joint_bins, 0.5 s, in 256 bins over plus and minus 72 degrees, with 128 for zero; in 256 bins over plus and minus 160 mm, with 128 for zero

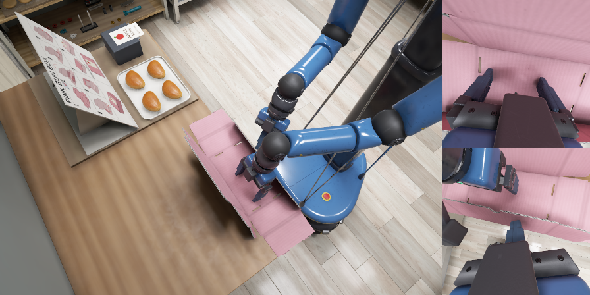R joints -21 -6 109 1 -70 -1, 490 -54 954, 52 21 -83, 38 -93 0, 0. L joints -22 22 74 -6 -80 21, 590 29 918, 27 -1 -96, -3 -100 0, 94. Torso joints 801. Base. Camera 867 263 1866, -26 -37 -89, -84 54 2

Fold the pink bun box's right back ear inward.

120 108 139 122 151 137 0 128 128 127 128 128 128 255 128 128 128 128
